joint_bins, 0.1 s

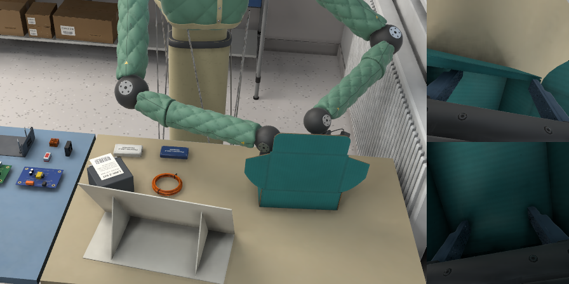R joints 48 7 -71 77 52 -79 -23, 746 204 867, 2 22 -97, 100 -8 1, 89. L joints 41 54 -64 104 26 -75 -36, 776 382 916, 48 26 -84, 87 -5 48, 102. Torso joints 887. Base. Camera 2065 -173 2147, -77 9 -63, 9 100 4

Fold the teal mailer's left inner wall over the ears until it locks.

128 128 128 128 128 128 128 208 131 127 131 132 131 114 135 231 128 128 128 128
